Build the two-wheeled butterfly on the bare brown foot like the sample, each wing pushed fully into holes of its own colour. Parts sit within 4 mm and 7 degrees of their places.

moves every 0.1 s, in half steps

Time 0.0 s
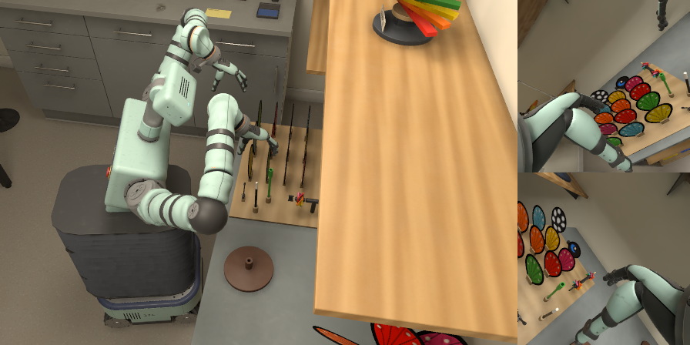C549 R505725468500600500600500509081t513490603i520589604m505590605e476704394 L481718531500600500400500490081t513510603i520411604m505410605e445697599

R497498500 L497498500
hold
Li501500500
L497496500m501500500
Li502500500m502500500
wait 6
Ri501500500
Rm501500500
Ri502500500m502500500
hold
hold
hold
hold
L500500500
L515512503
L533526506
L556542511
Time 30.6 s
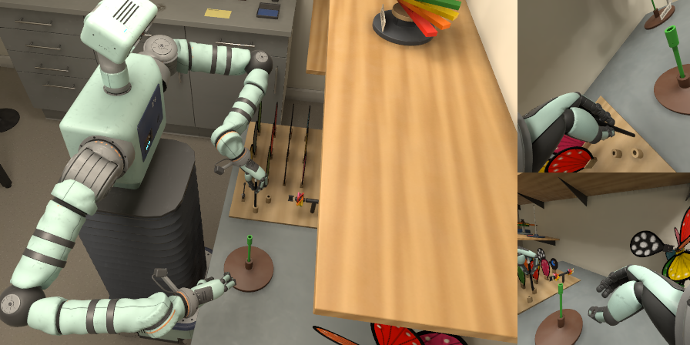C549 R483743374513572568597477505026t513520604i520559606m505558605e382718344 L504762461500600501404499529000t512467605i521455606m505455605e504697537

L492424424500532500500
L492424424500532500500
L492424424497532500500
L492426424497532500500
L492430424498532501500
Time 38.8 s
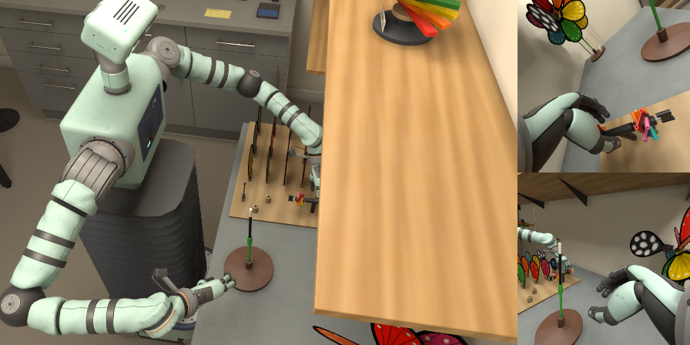C549 R483743374513572568597477505026t513520604i520559606m505558605e382718344 L556780473500600501469499595034t512484605i520437605m505437605e497720541

L498532501t500493500i500504500m500505500
L500540503i500504500m500505500
L498540501499500498500t500494500i500504500m500505500
L498530501t500495500i500504500m500505500
L498518504t500495500i500504500m500499500
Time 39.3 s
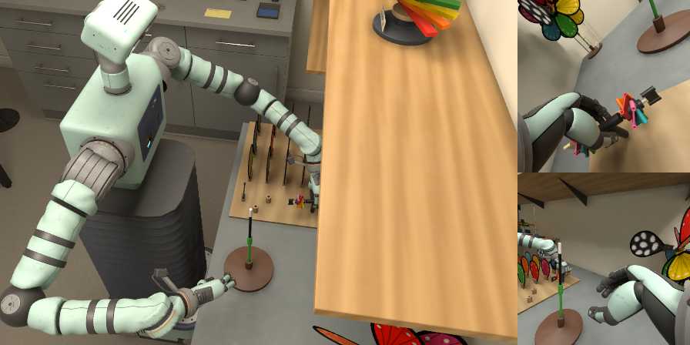C549 R483743374513572568597477505026t513520604i520559606m505558605e382718344 L556791473500600500469500595019t513476605i520443605m505444605e495725536

L497508503t500495500i500504500m500498500
Lt500495500i500504500
L498496501t500495500i500504500
Lt500494500i500504500
Lt500498499i499500500m500501500
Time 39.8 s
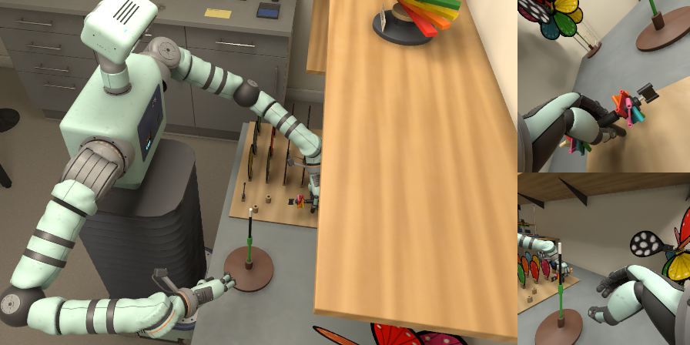C549 R483743374513572568597477505026t513520604i520559606m505558605e382718344 L556792473500600500469500595012t513470605i520448605m505442605e494725536

Lt501495498i499502499m500503499
Lt501491496i499504498m500505498
Lt501490496
Li500505499m500503499
Lt500493498m500502500
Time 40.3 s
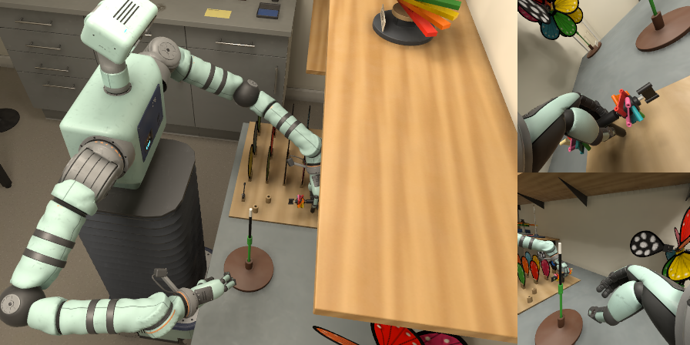C549 R483743374513572568597477505026t513520604i520559606m505558605e382718344 L556792473500600500469500595009t513468604i520448605m505445604e494726536

L498494501t500494498i499504499
L498480501
L498466501
L498454501e510474518
L498446501e512470521
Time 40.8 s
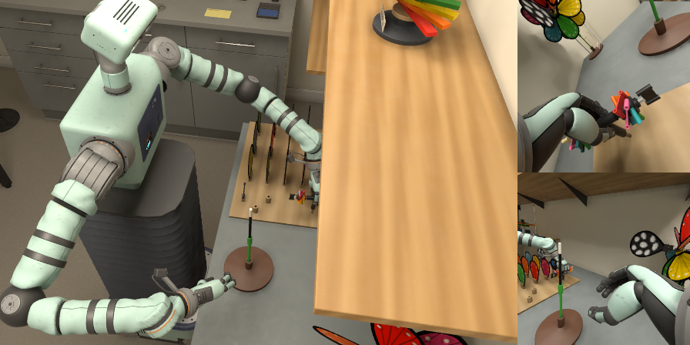C549 R483743374513572568597477505026t513520604i520559606m505558605e382718344 L556786473500600500469500595009t512468604i520448605m505445605e496722539

L498440494e513470515
L495442481
L492454449t502492498i499505499m500503499
L487468421t502491497m500504498
L480468410498502501500i499505498
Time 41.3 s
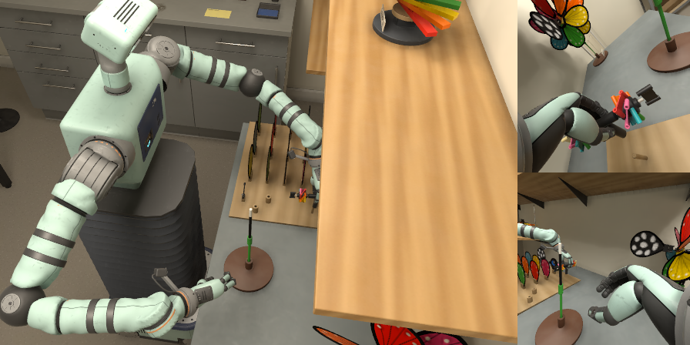C549 R483743374513572568597477505026t513520604i520559606m505558605e382718344 L554773462500600500469500595008t512468604i520448605m505445605e499716536

L475460412
L464444428500506500500t501494498i500504498m500502499
L454432447499508498500i500504499
L447424461499510498500t501493498
L445420470500512500500t501492497i499505499m500503499e513454503
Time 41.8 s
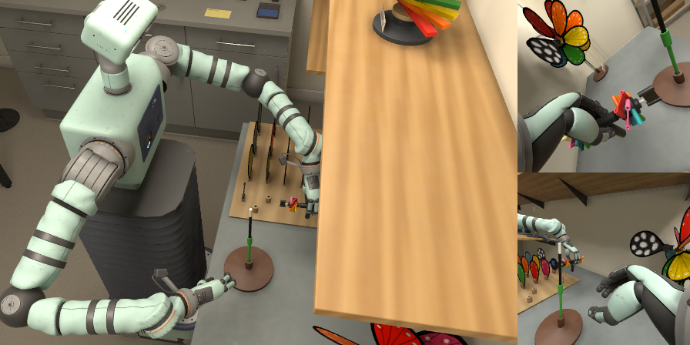C549 R483743374513572568597477505026t513520604i520559606m505558605e382718344 L544758443501600500475500597009t513468604i520448605m506445604e503708529

L444418473498512501500t502491497
L443418472500512503500
L445418470500510503500
L443416472500510500500
L443416472500512500500
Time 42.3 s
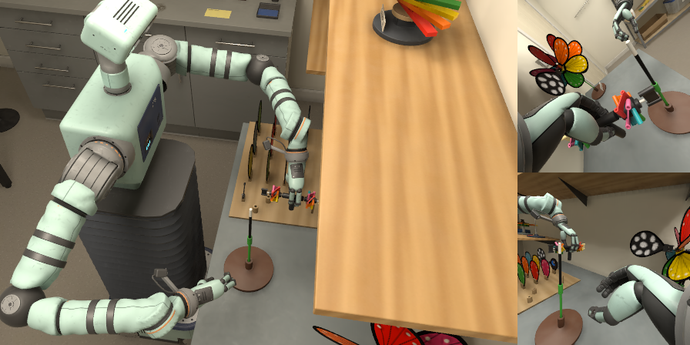C549 R483743374513572568597477505026t513520604i520559606m505558605e382718344 L529736435500600500485500599008t513467604i520448605m506445604e505695528

L444418473498512501500
L444418473498512501500
L444420473501512502500
L443424472501510502500
L442430467498510501500
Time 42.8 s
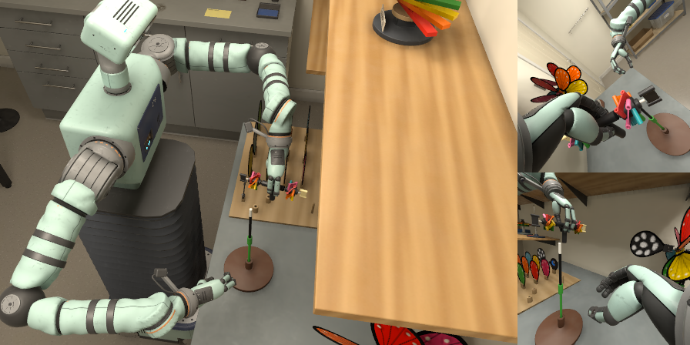C549 R483743374513572568597477505026t513520604i520559606m505558605e382718344 L514714426500600501496499600008t513467604i520448605m506445604e506681521

L444456463498508501500
L448484462500504500500
L461500468500502500500
L473508476
L483506488t501495499
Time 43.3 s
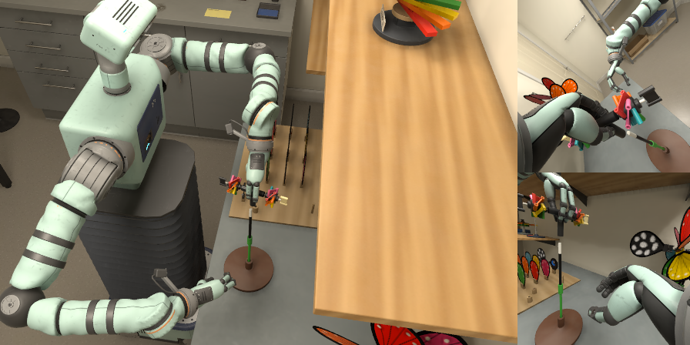C549 R483743374513572568597477505026t513520604i520559606m505558605e382718344 L502710417500600501500499600008t513467604i520448605m506445604e504677512

hold
Li499504498m500502499
hold
hold
hold
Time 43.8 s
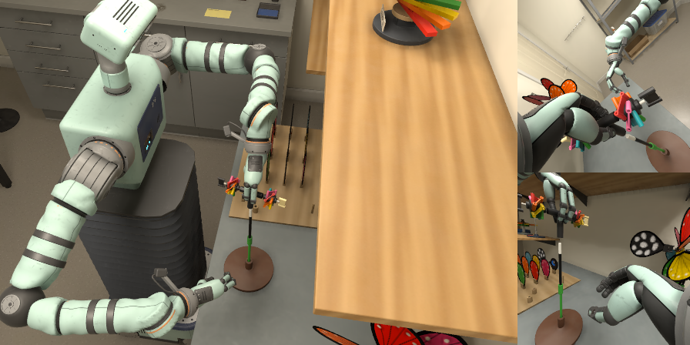C549 R483743374513572568597477505026t513520604i520559606m505558605e382718344 L501711416500600500500500600009t513468605i520449604m506446604e504677512

L500500503
L499504506497500500500
L499506508496500501500
L498506510495500504500
L498508507497500503500
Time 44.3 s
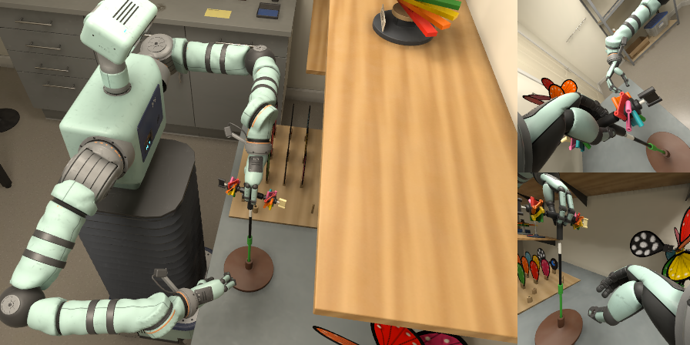C549 R483743374513572568597477505026t513520604i520559606m505558605e382718344 L501713417498600498500502600009t513468605i520449604m506445604e505679514

L498508504
L497508503
L497508503
L497508503
L498508504
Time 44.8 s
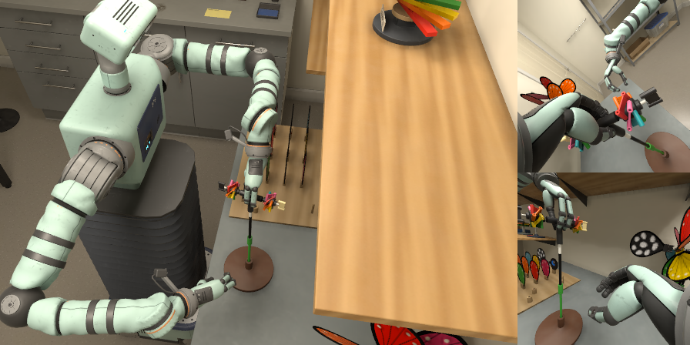C549 R483743374513572568597477505026t513520604i520559606m505558605e382718344 L501715417498600498500502600009t513468605i520449604m506445604e505681514

L498506504
hold
L498498501
hold
hold
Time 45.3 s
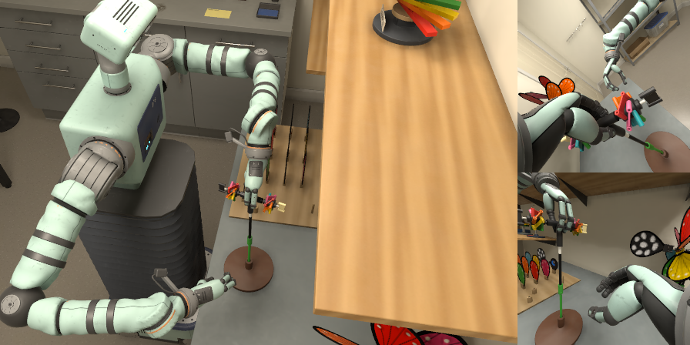C549 R483743374513572568597477505026t513520604i520559606m505558605e382718344 L501717417498600498500502600009t513468605i520449604m506445604e505682514

L497510503502504499500
L497524503503508497500
L498532501503510497500t502494498i499503500
L498532501503510497500
L498526501502508499500
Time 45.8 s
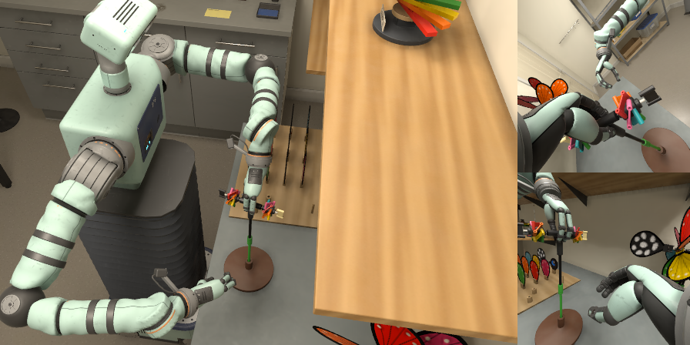C549 R483743374513572568597477505026t513520604i520559606m505558605e382718344 L501724417500600500507500600009t513468604i520448605m506445604e505687513

L497520503
L497510503
hold
Lt501493498i499505498
Lt501492497i499506498m500503499
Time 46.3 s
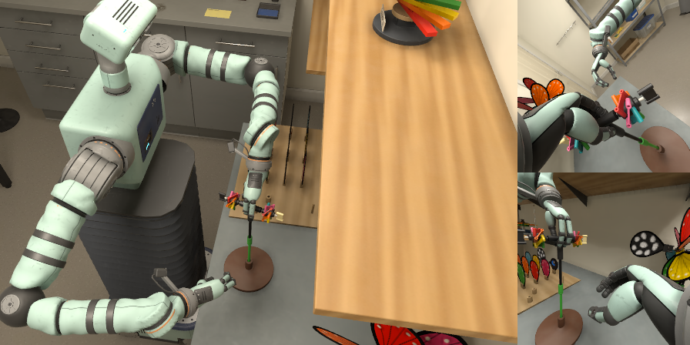C549 R483743374513572568597477505026t513520604i520559606m505558605e382718344 L501727417500600500509500600009t514468604i520448605m506445604e505689513

Lt501491497
hold
Lt501493498i499504499m500502500
L497496503t500498500i500501500m500501500
Lt500501500i500499500m500499500
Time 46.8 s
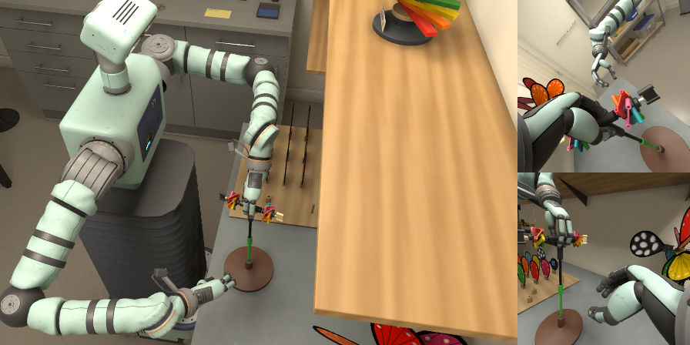C549 R483743374513572568597477505026t513520604i520559606m505558605e382718344 L501727417500600500509500600009t513468604i520448605m506445604e505689513

L498494501t500501500i500499500m500499500
Lt500502500i500498500m500498500
L497492503t500502500i500497500m500497500
L498488504t500507500i500494500m500494500
L498480504t500509500i500496500
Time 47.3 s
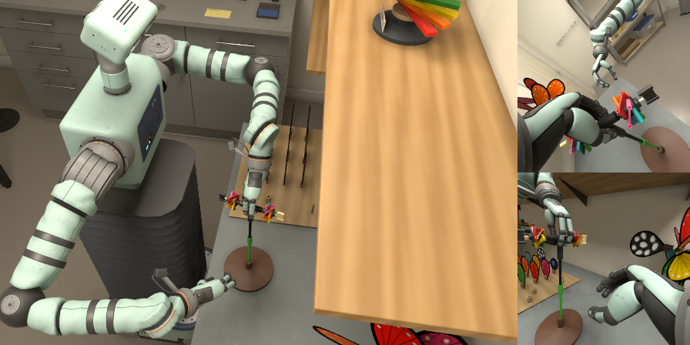C549 R483743374513572568597477505026t513520604i520559606m505558605e382718344 L501726417500600500509500600017t513472605i520444605m506441604e505688513

L497468503m500498501
L500446503m500501501
L506432511500496500500m500503501
L528450537500484500500
L548478562500472500500
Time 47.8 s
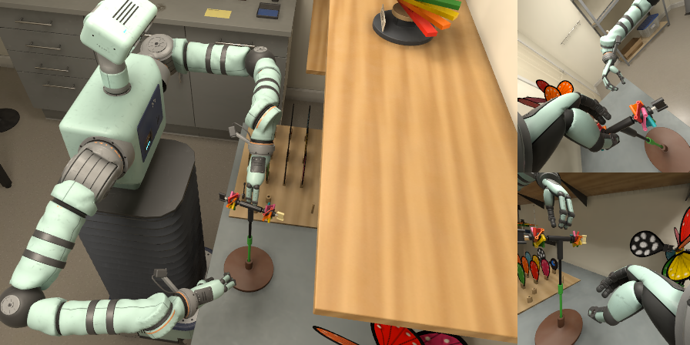C549 R483743374513572568597477505026t513520604i520559606m505558605e382718344 L503714419500600500506500600025t513479605i520442605m506440606e505680516

L559496575500466500500
L562506579500464500500
L561510577500464500500
L559508575502464499500
L561508574502464499500
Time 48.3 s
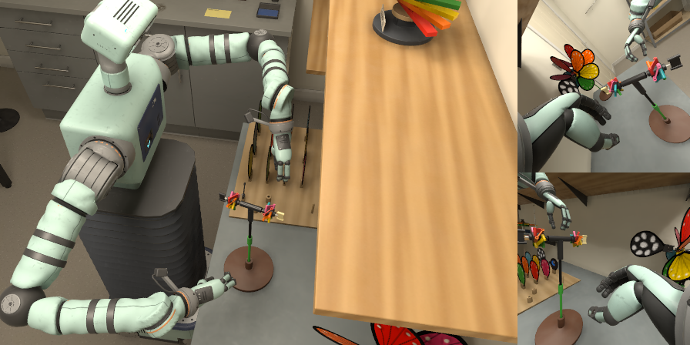C549 R483743374513572568597477505026t513520604i520559606m505558605e382718344 L522715441500600500470500595025t513479605i520442605m506441606e505678536

L562508576500464500500
L561508577499464498500
L561508577500464497500
L561508577502464499500
L562510576500464500500
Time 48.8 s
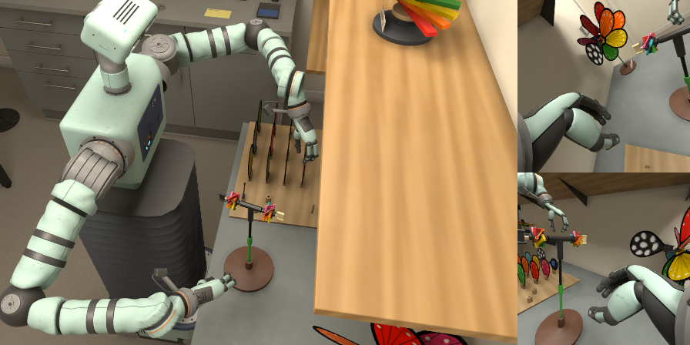C549 R483743374513572568597477505026t513520604i520559606m505558605e382718344 L539718461500600500439500579025t513479605i520442605m506441606e502678550

L561508574500464500500
L561508577502464499500
L561508577502464499500
L562508576499464498500
L562508576500464497500
